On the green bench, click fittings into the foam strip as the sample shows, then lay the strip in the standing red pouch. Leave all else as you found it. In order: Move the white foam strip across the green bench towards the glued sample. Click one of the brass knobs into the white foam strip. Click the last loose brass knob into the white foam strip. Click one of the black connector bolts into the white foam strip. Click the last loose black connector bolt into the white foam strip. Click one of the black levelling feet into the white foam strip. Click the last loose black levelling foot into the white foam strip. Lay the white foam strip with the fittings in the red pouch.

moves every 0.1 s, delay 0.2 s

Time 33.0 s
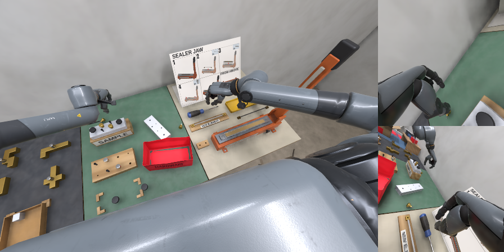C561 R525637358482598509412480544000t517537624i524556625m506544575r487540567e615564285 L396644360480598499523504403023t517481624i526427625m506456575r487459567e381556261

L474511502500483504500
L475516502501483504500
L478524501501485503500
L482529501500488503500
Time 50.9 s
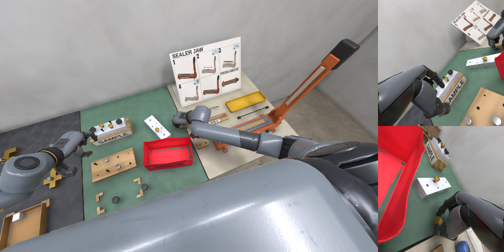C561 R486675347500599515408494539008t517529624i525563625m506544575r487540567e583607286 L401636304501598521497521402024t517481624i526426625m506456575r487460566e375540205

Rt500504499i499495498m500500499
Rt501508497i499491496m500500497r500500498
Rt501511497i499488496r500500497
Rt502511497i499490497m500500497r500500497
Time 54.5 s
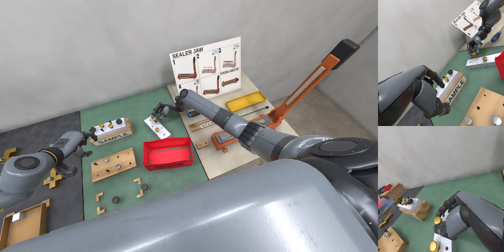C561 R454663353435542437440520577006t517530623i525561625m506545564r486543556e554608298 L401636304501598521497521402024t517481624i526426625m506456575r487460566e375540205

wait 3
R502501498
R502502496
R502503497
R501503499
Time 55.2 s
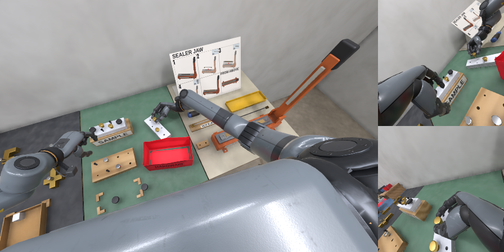C561 R454663352435543437440520577006t517530623i525561625m506545564r486543556e555608298 L401636304501598521497521402024t517481624i526426625m506456575r487460566e375540205

R500502500
hold
R500500500
R500500500
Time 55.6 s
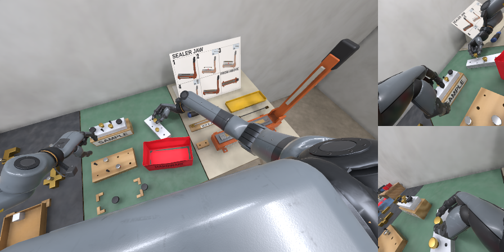C561 R455664351435543437440520577006t517530623i525561625m506545564r486543556e554608298 L401636304501598521497521402024t517481624i526426625m506456575r487460566e375540205

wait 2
R500500501
R500501501
R500502501
R500504500
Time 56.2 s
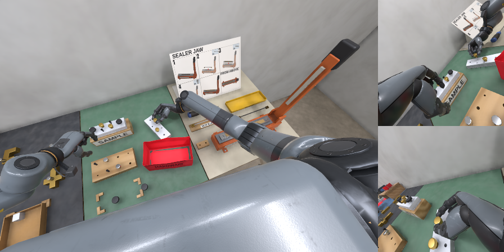C561 R455665352435543437440520577006t517530623i525561625m506545564r486543556e554608298 L401636304501598521497521402024t517481624i526426625m506456575r487460566e375540205

R501506499
R501506499
R500504500
hold
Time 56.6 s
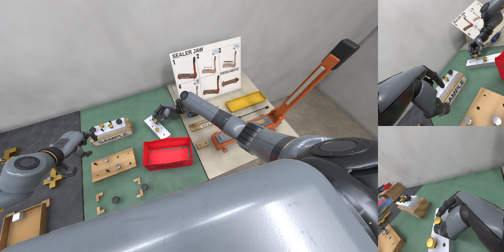C561 R455667352435543437440520577006t517531623i525561625m506545564r486543556e553608298 L401636304501598521497521402024t517481624i526426625m506456575r487460566e375540205

hold
hold
R500503500500500498500
R499506500500500496500
R499507500500500496500
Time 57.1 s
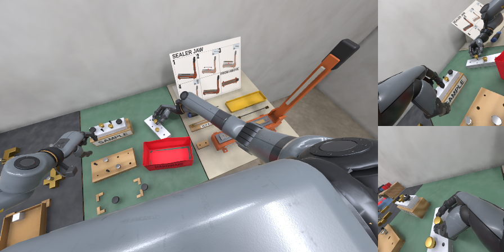C561 R454667352435543437440521577006t517531623i525561625m506545564r486543556e552608298 L401636304501598521497521402024t517481624i526426625m506456575r487460566e375540205

R499508500500500496500
hold
hold
R500498500
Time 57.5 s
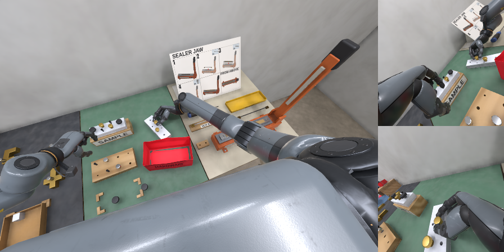C561 R454670352437546437441524577006t517530624i525560625m506545564r486543556e550608299 L401636304500598521497521402024t517481624i526426625m506456575r487460566e375540206

R500493500
R500493500
hold
R501498499
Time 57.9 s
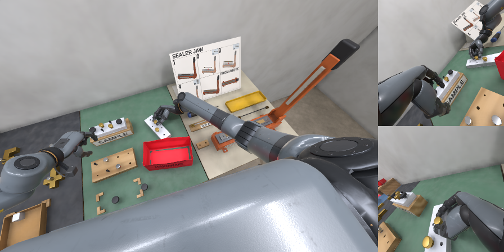C561 R454668352438547437441524577006t517530623i525561625m506545564r486543556e552608299 L401636304501598521497521402024t517481624i526426625m506456575r487460566e375540205

hold
hold
hold
R500503500
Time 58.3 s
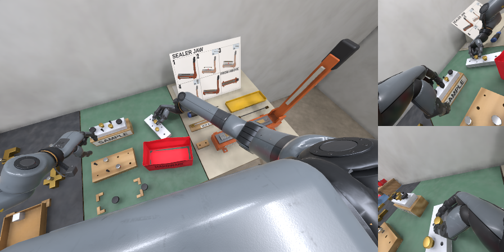C561 R454668352438547437441524577006t517530623i525561625m506545564r486543556e553608299 L401636304501598521497521402024t517481624i526426625m506456575r487460566e375540206

R500506500
R500504500
hold
R500500500
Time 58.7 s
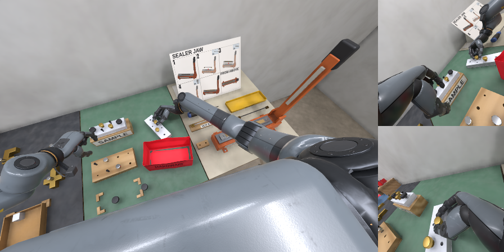C561 R454670352438547437441524577006t517530623i525561625m506545564r486543556e551608299 L401636304501598521497521402024t517481624i526426625m506456575r487460566e375540205

hold
Rt502508498i499492498
Rt501503499i500497499
Rt500499500i500501500
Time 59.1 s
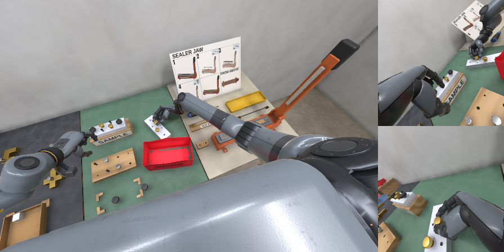C561 R454670352438547437441524577006t517530623i525561625m506545564r486543556e551608299 L401636304501598521497521402024t517481624i526426625m506456575r487460566e375540205

Rt500499500
Rt500498500i500502500
Rt500498500i500502500
Rt500495500i500506500m500500502r500499502
Rt500491500i501510500m500499505r500499505
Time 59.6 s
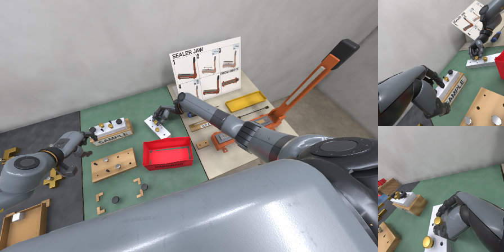C561 R454670352438547437441524577010t516528624i525564625m506545564r486543556e551608299 L401636304501598521497521402024t517481624i526426625m506456575r487460566e375540205

Rm500498507r500499506
Rm500499507r500499505
Rm500500505r500499505
Rm500501503r500499504
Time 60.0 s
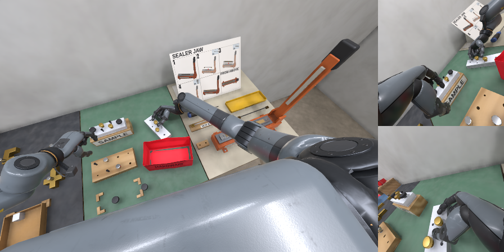C561 R454670352438547437441524577022t516519624i526573625m506543571r487541562e551608299 L401636304501598521497521402024t517481624i526426625m506456575r487460566e375540205

Rm500500502
hold
Rm500500501r500500501
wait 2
Lt500501500i500499500m500500501
Lt500507501i501491501m500499511
Lt500519501i502483501m500485534
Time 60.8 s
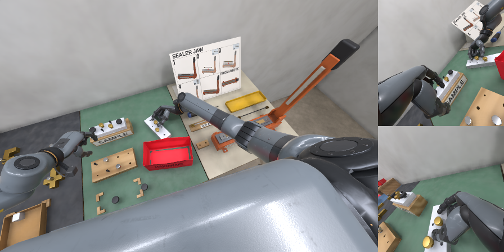C561 R454670352438547437441524577023t516519623i526573625m506544575r487540567e551608299 L401636304501598521497521402024t517481624i526426625m506456575r487460566e375540205

Lt500526499i502474499m500463545
Lt500524497i502477497m500443534
Lt500514497m500459515
Lm500474501
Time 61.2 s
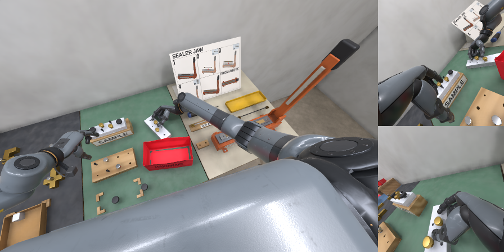C561 R454670352438547437441524577023t516519623i526573625m506544575r487540567e551608299 L401636304501598521497521402081t517507624i529398625m506420623r487460566e375540205

Lm500489499
hold
hold
hold
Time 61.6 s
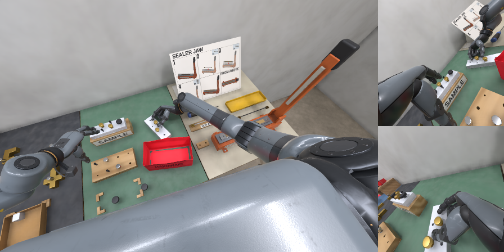C561 R454670352438547437441524577023t516519623i526573625m506544575r487540567e551608299 L401636304501598521497521402096t517513622i529394623m506393625r487460566e375540205

hold
R501493500 L497504497498499500500t500495502i500501501m500501500
R503486501501500500500 L494510494496497500500t500487502i499506502m500506500
R510480501505499499500 L490515491495495500500t500483501i499511501m500512499
R518476501509498498500 L486521488493494500500t500487500i499514501m500511500
R525479501513496498500e535495497 L483526485491492500500t500490500i499510500m500512500
